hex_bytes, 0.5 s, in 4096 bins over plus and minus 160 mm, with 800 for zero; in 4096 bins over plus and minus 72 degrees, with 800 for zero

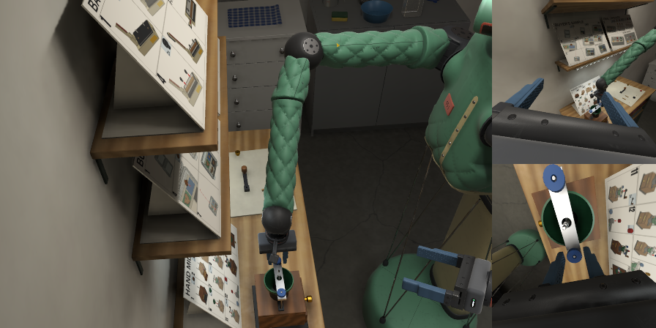R 32 1291 831, 0 100 0, -100 0 -8, 36. L 285 811 496, -87 16 47, 49 35 80, 110. Base. Camera 1495, -4 72 70, 100 5 0

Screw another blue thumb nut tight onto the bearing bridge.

7FD80A80280A8001A6AD3801800807800800800000800800800
